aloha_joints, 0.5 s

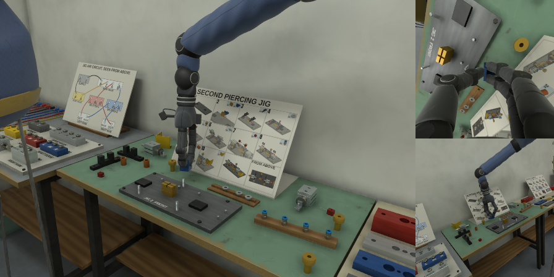R joints 83 42 -112 102 -70 -5 144, 652 -262 77, -14 -2 -99, 98 10 -15, 0, tips 0 -11 175, 15 11 178, -15 11 177. Torso joints 885. Base. Camera -317 -604 521, 91 25 -34, 27 -96 2
[1.441, 0.729, -1.954, 1.787, -1.223, -0.083, 2.512, 0.00, 0.000, -0.011, 0.175, 0.015, 0.011, 0.178, -0.015, 0.011, 0.177, 0.885, 0.000, 0.000, 0.000]

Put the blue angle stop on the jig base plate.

[1.402, 0.731, -1.962, 1.763, -1.186, -0.106, 2.529, 0.00, 0.000, 0.006, 0.167, 0.015, -0.004, 0.171, -0.015, -0.002, 0.172, 0.884, 0.000, 0.000, 0.000]
